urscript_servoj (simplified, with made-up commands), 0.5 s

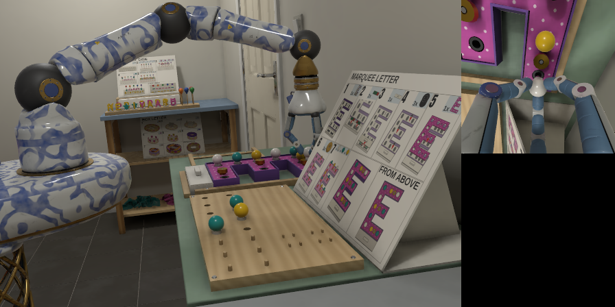R joints -5 64 -52 65 48 72 1, 620 -197 60, 0 0 -100, 71 -70 0, 19, tips 0 -18 145, 15 9 145, -15 9 145. Torso joints 516. Base. Camera -128 -1035 304, 51 83 -21, 84 -54 -7
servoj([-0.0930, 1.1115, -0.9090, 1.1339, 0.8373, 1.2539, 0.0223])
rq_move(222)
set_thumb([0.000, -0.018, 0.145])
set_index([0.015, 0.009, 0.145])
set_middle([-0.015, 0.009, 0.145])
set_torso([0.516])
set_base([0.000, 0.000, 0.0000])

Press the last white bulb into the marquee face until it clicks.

servoj([-0.0930, 1.1178, -0.9027, 1.1414, 0.8425, 1.2381, 0.0181])
rq_move(248)
set_thumb([0.000, 0.003, 0.134])
set_index([-0.010, -0.006, 0.127])
set_middle([0.010, -0.008, 0.127])
